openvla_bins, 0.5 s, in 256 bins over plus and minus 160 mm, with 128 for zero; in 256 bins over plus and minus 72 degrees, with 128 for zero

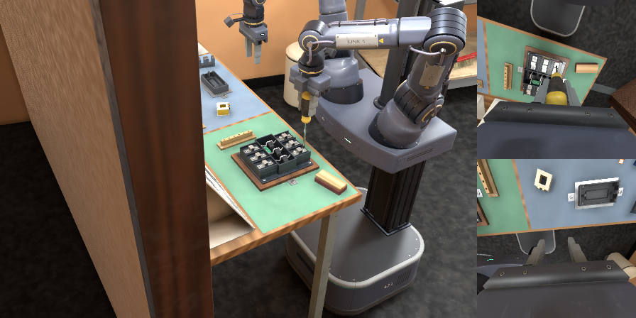R 49 -348 1795, 1 77 64, -48 -56 67, 45. L 194 -143 1496, 1 77 64, 65 48 -58, 29. Base. Camera 1915, 0 -77 -64

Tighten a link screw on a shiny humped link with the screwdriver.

128 128 128 128 128 128 105 129 126 125 128 68 77 1 128 128 128
